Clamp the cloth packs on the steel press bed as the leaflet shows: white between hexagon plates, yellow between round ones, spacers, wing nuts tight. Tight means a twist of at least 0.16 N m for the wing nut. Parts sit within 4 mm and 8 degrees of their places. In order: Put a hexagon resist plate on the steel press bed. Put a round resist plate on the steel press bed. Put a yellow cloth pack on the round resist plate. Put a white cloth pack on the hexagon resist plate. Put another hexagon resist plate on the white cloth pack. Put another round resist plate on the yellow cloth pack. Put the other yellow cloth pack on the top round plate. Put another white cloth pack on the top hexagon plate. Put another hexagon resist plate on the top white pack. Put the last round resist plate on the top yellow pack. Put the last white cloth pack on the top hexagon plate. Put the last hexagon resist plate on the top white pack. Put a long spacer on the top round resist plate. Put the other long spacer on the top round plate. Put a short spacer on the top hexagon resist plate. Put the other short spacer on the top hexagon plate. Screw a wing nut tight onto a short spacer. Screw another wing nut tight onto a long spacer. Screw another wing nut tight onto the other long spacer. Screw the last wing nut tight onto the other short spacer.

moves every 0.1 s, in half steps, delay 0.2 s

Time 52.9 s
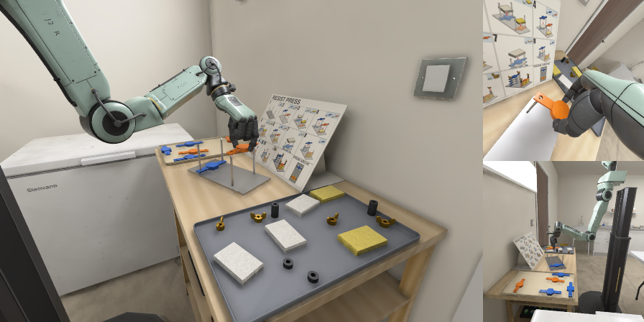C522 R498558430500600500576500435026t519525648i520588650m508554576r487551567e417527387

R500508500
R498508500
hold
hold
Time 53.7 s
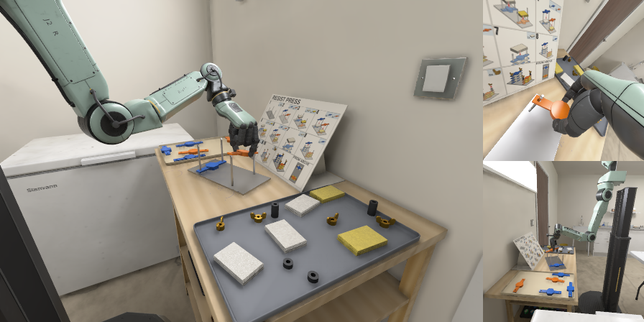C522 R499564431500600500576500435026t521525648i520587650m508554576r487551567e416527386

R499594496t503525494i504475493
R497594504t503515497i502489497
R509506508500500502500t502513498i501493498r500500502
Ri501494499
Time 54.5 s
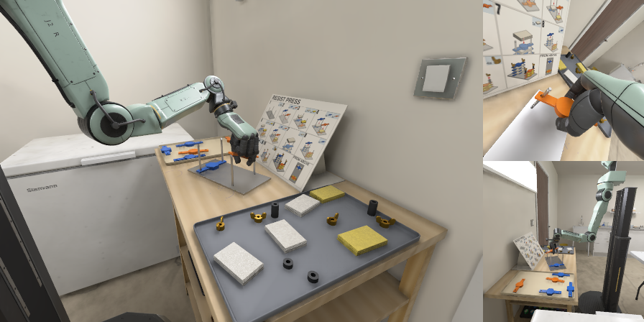C522 R499572430500600497577499436014t515532647i521575648m508555575r487552567e416527385

Rt501505499i500497499m500500501
R504506503t499500500i500501500
Rt500499500
Ri500501500m500500501
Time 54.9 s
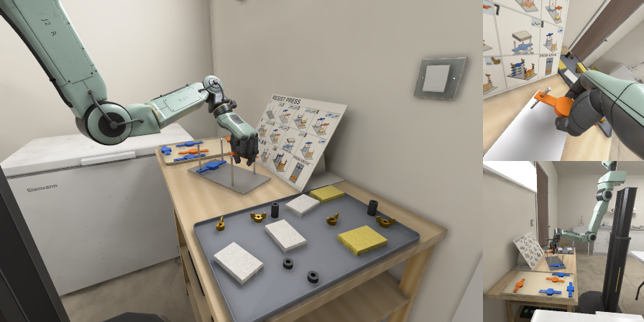C522 R499572430500600498576499436015t516531647i521575648m508555574r487552567e416527385

Rt501500500
Rt501499500i500503500r500500501
Rt502494500i499509500m500500503r500499503
Rt504488501i499514501m500498509r500497507
Rt504485501i499516501m499497513r500497508
R502506502500500500500t502489501i499513501m499498516r500498508
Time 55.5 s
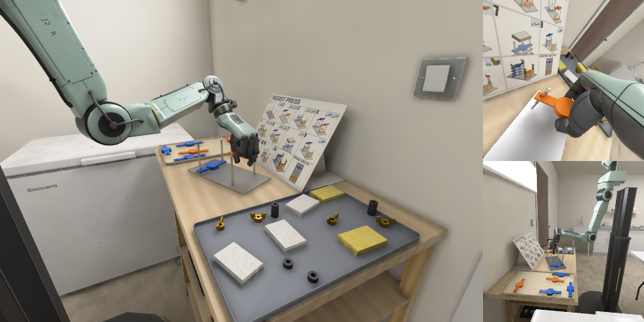C522 R499572430500600498576499435021t516527647i521580648m508555575r487551568e416527385

Rt501496501m499501512r500500505
Rm500501511r500500503
Rt500501500m500502512r500500502
Ri500501500m500502512
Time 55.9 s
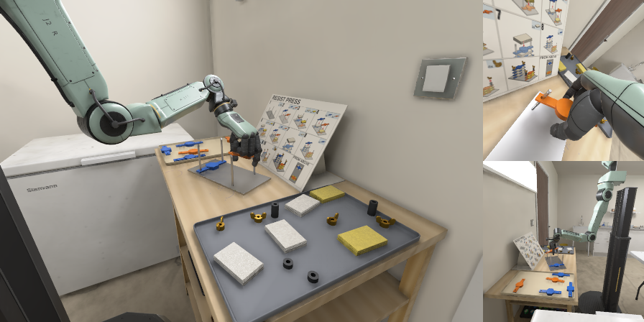C522 R500571431501600498576498435042t519513649i519597650m508551586r487548578e416527386

hold
hold
Rm499504509
hold
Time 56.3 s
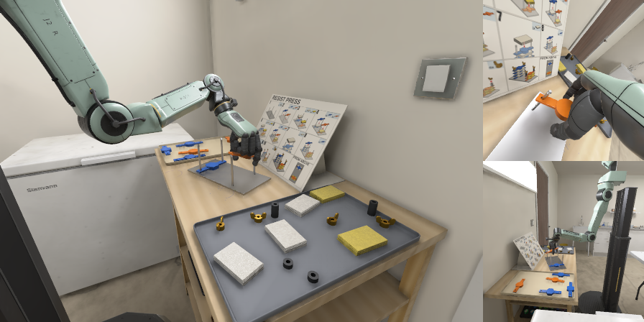C522 R500570431501600498576498435042t519514649i519598650m508551590r487548579e417527386

hold
Rm499504508
hold
R497516493m499503507
R499508496497500505500
R502500498492502511500
R504492503489502512500m500502505
R505484505489502514500m500502504
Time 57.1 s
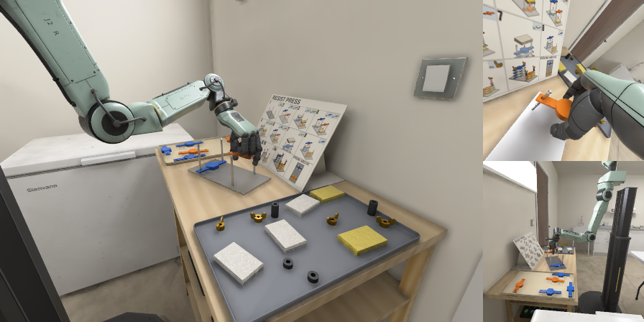C522 R500570431500600497576498435042t519514649i519598650m507552591r487548579e417527387

R507480507489502512500m501500498
R505482507489502512500m501499494
R501488504m501498493
R502494500498500502500
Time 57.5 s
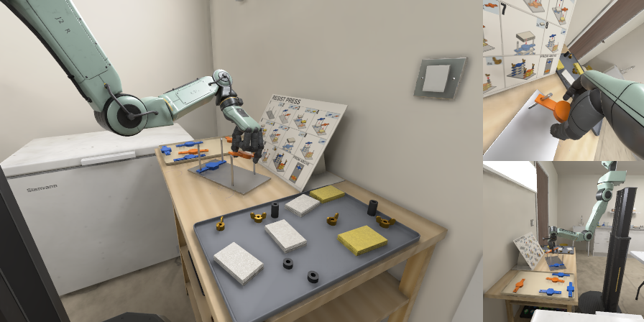C522 R500568432490599488575500434044t519514649i520599650m507554597r487548579e423524393

R500498498
hold
hold
hold
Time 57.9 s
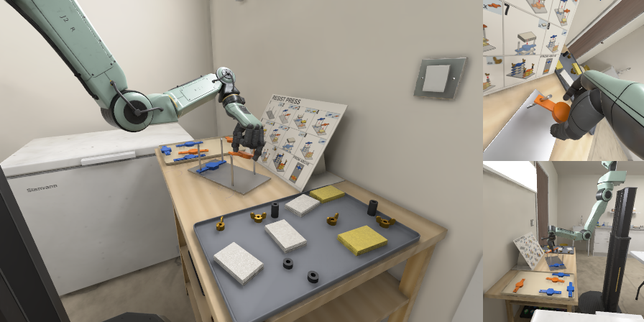C522 R501566432486598484575500434042t519514649i519599650m508552590r487548579e425522396

hold
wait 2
R500498500502500511500
R502496500506500522500
R504494501506500522500
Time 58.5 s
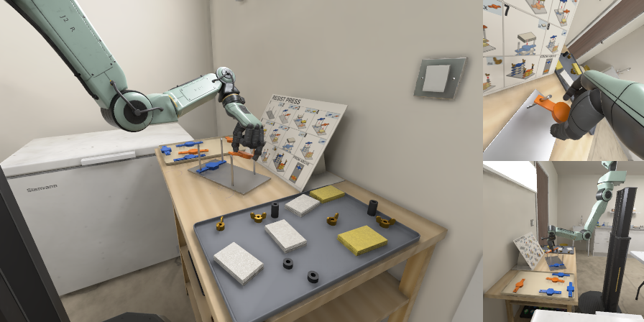C522 R500566432485598484575501434042t519514649i519599650m508552590r487548579e425522396

R500496498505500515500
hold
R498498500502498502500
hold
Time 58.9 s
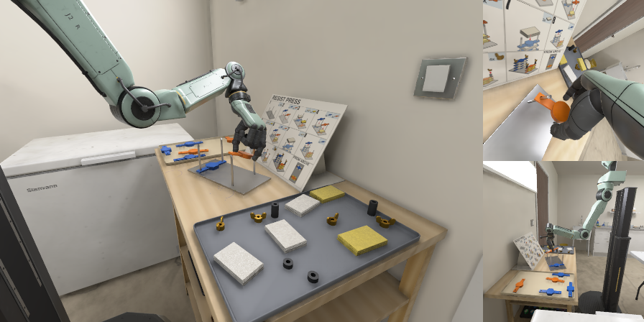C522 R500565432472595488574514434042t519514649i519599650m508552590r487548579e430520397

hold
R502502500
hold
Rt500504500i500496500
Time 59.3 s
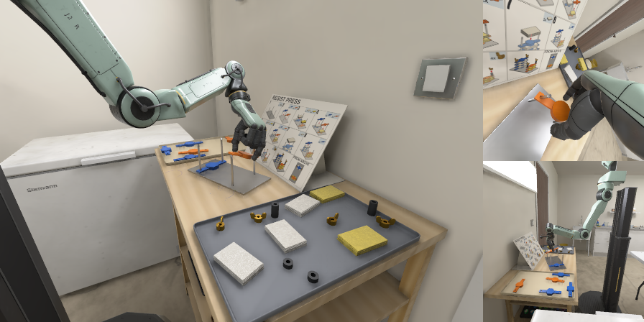C522 R500564432471595488574514435042t519514649i519599650m508552590r487548579e430520397

Rt500507500i500493500
Rt500510500i500490500
Rt500511500i500489500
Rt500503500i500497500
